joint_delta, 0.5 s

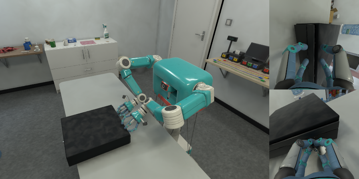R joints 105 20 -123 119 24 -90 -59, 485 -77 45, 90 0 -43, -39 -43 -82, 5, tips 0 -10 124, 8 0 118, 0 9 119, -9 0 122. L joints 91 39 -98 123 -154 90 163, 498 107 81, 82 4 -57, 37 72 59, 49, tips 0 32 123, 32 0 123, 0 -31 123, -31 0 123. Torso joints 330. Base. Camera 780 798 824, -37 -77 -52, -90 43 2

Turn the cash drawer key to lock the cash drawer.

R561464451501536567345495t500522485i482500488m500483488r524500482 L500501500500500499500501t500500500i500500500m500500500r500500501
